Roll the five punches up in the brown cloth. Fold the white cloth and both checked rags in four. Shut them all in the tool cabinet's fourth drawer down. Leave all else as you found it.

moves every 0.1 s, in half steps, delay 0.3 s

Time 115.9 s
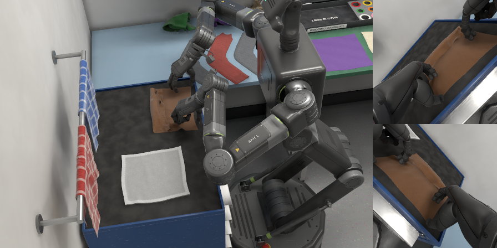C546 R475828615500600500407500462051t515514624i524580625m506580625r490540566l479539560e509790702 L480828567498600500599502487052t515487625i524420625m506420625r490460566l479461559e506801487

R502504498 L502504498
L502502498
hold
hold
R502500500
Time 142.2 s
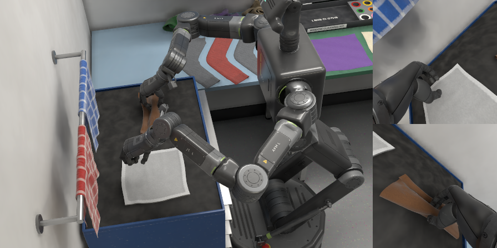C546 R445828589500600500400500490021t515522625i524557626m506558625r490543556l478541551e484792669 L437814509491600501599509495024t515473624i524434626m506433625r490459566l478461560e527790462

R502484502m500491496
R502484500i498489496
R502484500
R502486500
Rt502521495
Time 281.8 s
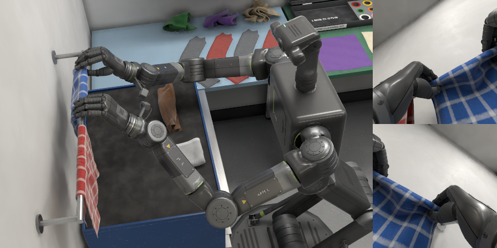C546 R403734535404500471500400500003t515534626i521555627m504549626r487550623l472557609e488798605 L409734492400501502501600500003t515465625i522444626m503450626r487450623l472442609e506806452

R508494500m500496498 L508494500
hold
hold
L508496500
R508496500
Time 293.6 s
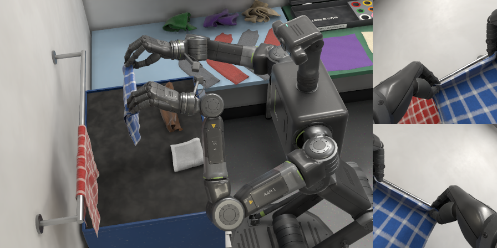C546 R439737540414543472457410494000t514536624i519549625m504547625r488545620l473549609e491784620 L445737496410543504543590506000t514462624i521450625m504451626r488454621l472449609e508794441

R478546496501500488500 L480546497501500488500
R478544496501500488500 L480546497501500488500
R478546496501500488500 L479546494501500488500
R478546496501500488500 L479546494501500488500
R478546496503500488500 L479546494501500488500e505514495
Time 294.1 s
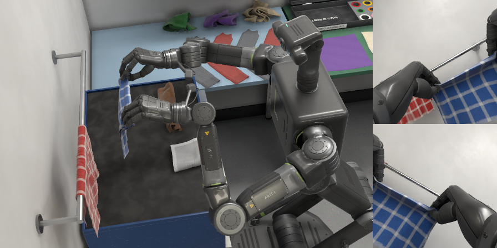C546 R434748539418551473449414493000t514536624i519549625m504547625r488545620l473549609e491788620 L440748495414552504552585507000t514462624i522450625m504450626r488454621l472449609e509800441

R478544498503500488500e502510501 L478546496501500488500e505512495
R478544498501500488500e502508501 L479544494503500488500
R478544498501500488500 L477544494503500488500
R476546495501500488500 L475544493501500488500
R474544495501500488500 L474544495501500488500
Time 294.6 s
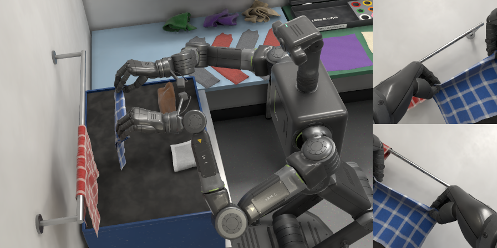C546 R428761538425561474439421491000t514536624i519550625m504547625r488545620l473549609e492792620 L434761494421561505561579508000t514462624i522450625m504450626r488454621l472449609e511804440

R472542494501500490500 L472542494501500490500
R472542494503500490500 L472542494501500490500
R471542494503500490500 L473542492501500490500
R471540494501500490500 L471542492503500490500
R470540496501500490500 L471542494502500492500
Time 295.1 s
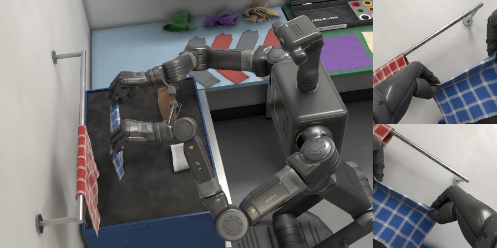C546 R421773537431568475432428490000t514536624i519550625m504547625r488545620l473549609e492795619 L427772493427568506569572509000t514462624i522450625m504450626r488454621l472449609e512808441

R471540494501500490500e497506489 L471540494500500492500
R471538494502500492500e497504489 L471540494501500490500t503483494
R474536495502500492500e497504489 L473536492501500490500
R478530498502500494500e497506489 L479530494502500492500
R484522498500500494500 L485522496501500496500
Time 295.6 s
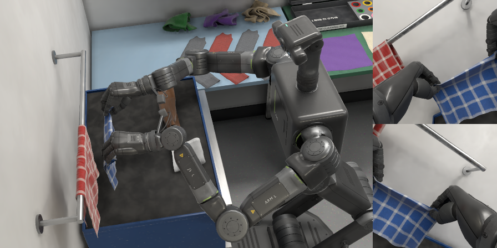C546 R414784535438574475426434489000t514536624i519550625m504547625r488545620l473549609e491798616 L420783492433574507574566510000t514461624i522450625m504450626r488454621l472449609e512811442

R488514497 L490514497501500498500
R496506499 L497506497
R500502500 L501500498
hold
hold
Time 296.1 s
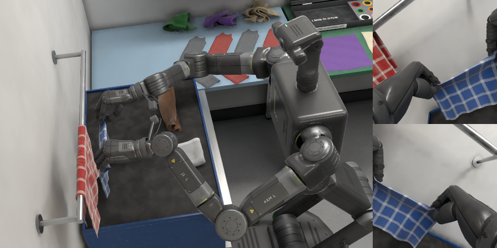C546 R409791534442578476422438489000t514536624i519550625m504547625r488545620l473549609e491799614 L415791491437578508578562511000t514461624i522450626m504450626r488454621l472449609e512812443

hold
hold
E499506
E494529
E486562
E478594
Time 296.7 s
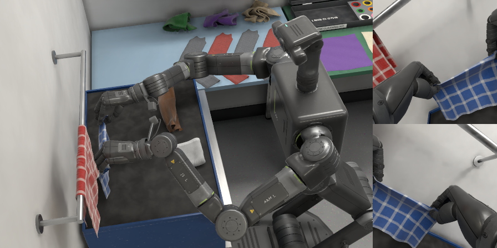C546 R408792534442578476422438489000t514536624i519550625m504547625r488545620l473549609e491799613 L414791490438578508578562511000t514461624i522450626m504450626r488454621l472449609e512812443

E474614
E474613
E479592
E486558
hold
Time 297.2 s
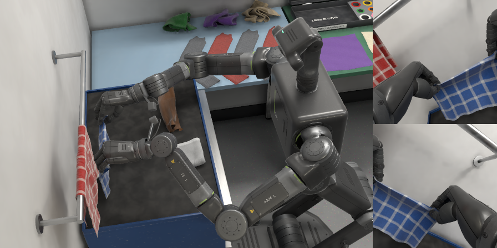C546 R408792534442578476422438489000t514536624i519550625m504547625r488545620l473549609e491799613 L414791490437578508578562511000t514461624i522450626m504450626r488454621l472449609e512812443

hold
hold
hold
hold
hold
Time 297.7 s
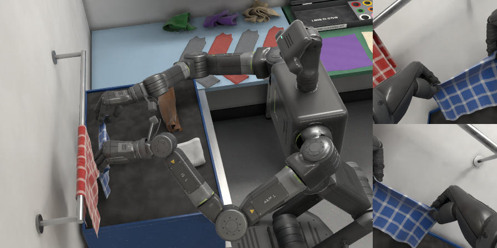C546 R408791534442578476422438489000t514536624i519550625m504547625r488545620l473549609e491799613 L414791490437578508578562511000t514461624i522450626m504450626r488454621l472449609e512812443

R502504500 L502504500
R502512500 L502512500
R504524502502502498500 L504524499500500498500
R506530503 L504530499e509512493
R508532501 L506534499
R510532501 L510532499
R514532502 L516532500
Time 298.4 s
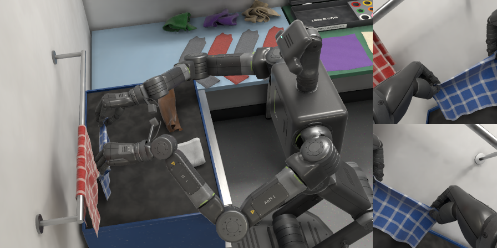C546 R408795534442578477422439489000t514536624i519550625m504547625r488545620l473549609e491801614 L414795490438578508578561511000t514461624i522450626m504450626r488454621l472449609e513813443

R518530504 L518532502
R522528505 L520530502
R524526505 L524528503
R526526505e510514515 L526526501
R526526503e512514516 L526526501
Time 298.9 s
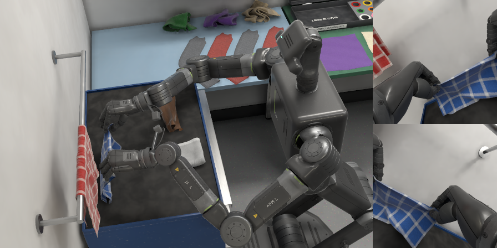C546 R411803535442578477422439489000t514536624i519550625m504547625r488545620l473549609e493806615 L417803491438578508578561511000t514461624i522450626m504450626r488454621l472449609e516818442

R526526503e512514514 L526526501
R526524503 L526522501
R528524505 L528524503
R530522506 L530522504
R530520506 L530522504
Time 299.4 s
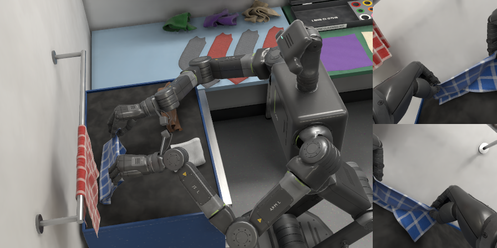C546 R417810535442578477422439489000t514536624i519550625m504547625r488545620l473549609e496810618 L423810491438578508578561511000t514461624i522450626m504450626r488454621l472449609e521823440

R530520504 L532520502498500500500
R530520504 L532520502
R532520504 L532520502
R532520506 L530520504e520512488
R532520506 L532520504
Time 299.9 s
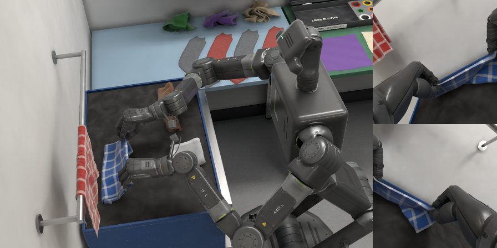C546 R423816536442578477422439489000t514536624i519550625m504547625r488545620l473549609e499814621 L429816492438578507578561510000t514461624i522450626m504450626r488454621l472449609e526828438

R532518506 L532518504
R532518504e512510514 L532518502
R534516504e512508514 L532516502
R534516504e512510514 L534516502
R533514506e515512512 L536514504
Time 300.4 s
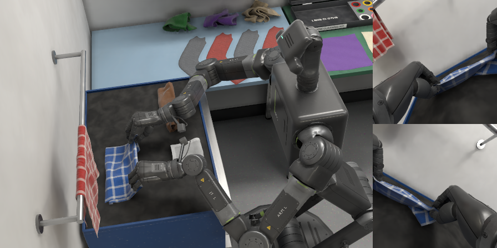C546 R431821537442578477422439489000t514536624i519550625m504547625r488545620l473549609e503818624 L437821493438578507578561510000t514461624i522450626m504450626r488454621l472449609e530832436

R533512506e515510512 L536512504
R535510506e515510512 L536510504
R536510504e513508512 L536512504
R532510504 L532510504
R528506503 L528506501
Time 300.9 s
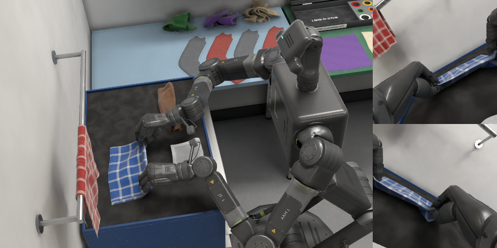C546 R437825538442578477422439489000t514536624i519550625m504547625r488545620l473549609e506821627 L444824494438578507578561510000t514461624i522450626m504450626r488454621l472449609e536835435

R522506503 L522504501
R516504504 L516504500
R510502503
L504500500
hold
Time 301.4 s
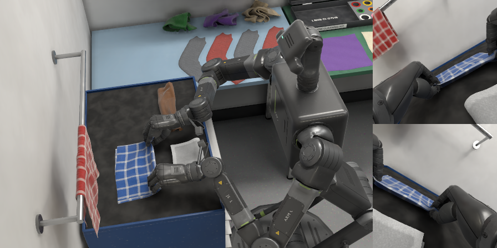C546 R445827539442578477422439489000t514536624i519550625m504547625r488545620l473549609e509823629 L451827495438578507578561510000t514461624i522450626m504450626r488454621l472449609e540838434

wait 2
R504496500t502514495i501491496m501498498r500503501l499502501 L504496499t503486495i499510496m501503498r500498501l500498501
R506494501t501502498i502504500m500509500r499513502l498510502 L506494499t502499499i500497500m500493500r499488502l499490501
R508492501t501489500i501517501m500520500r499523502l499521501 L508492501t501513500i499483501m500485500r499476502l499482501
R508492501498500500500t500483501i500519501m500524501r499525501l501523500 L508492501t500519501i499480501m500482500r500476500l500483500
R508492501i500518500m500516500r501515500l502515499 L510492503t500517501i499482500m500486500
